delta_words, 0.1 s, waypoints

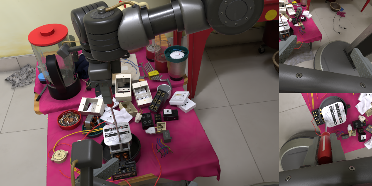R -126 522 594, 0 100 0, -5 0 100, 20. L -18 379 249, 39 49 78, 91 -5 -42, 110. Camera 808, -6 66 75, 100 9 0

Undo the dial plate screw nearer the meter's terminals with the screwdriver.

R right 1 down 1 near 1 tipaway 0 close 20 L left 1 down 1
